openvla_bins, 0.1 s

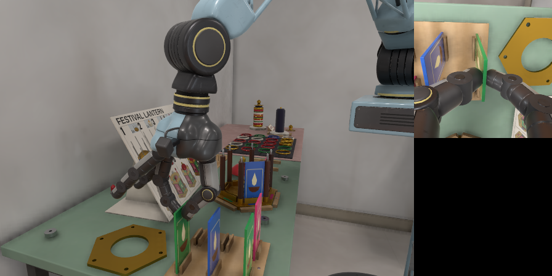R -45 125 490, -10 96 26, -93 -18 32, 0, tips 0 -12 175, 30 121 161, 0 10 177, -30 116 164. Camera 357, 0 -98 -21

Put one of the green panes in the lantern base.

135 114 135 127 142 130 0 128 128 128 128 126 130 128 128 128 128 126 129
